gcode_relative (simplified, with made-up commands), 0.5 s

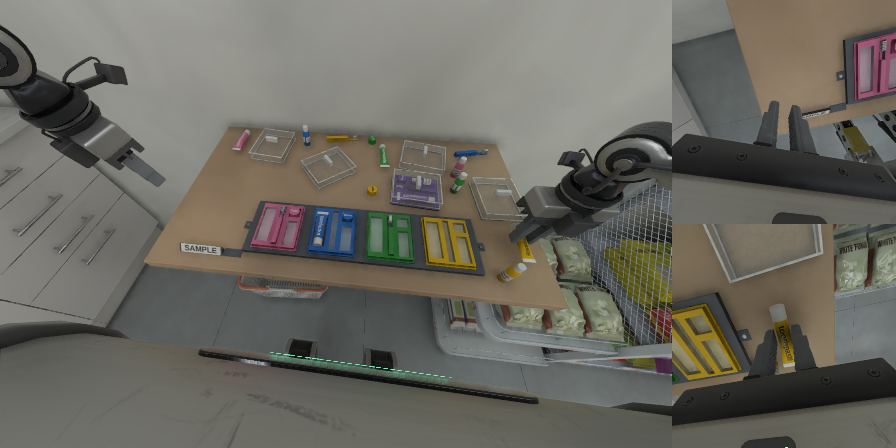R 384 -343 36, 0 0 -100, 2 -100 0, 20. L 368 379 137, 16 -7 -99, -43 -90 0, 14. Base. Head 7 56. Camera 110 8 430, 55 7 -83, 12 -99 0

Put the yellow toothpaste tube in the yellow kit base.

T1 G91 G1 X-3.8 Y42.4 Z13.7 A0.1 B-0.3 C45.9 S18.3
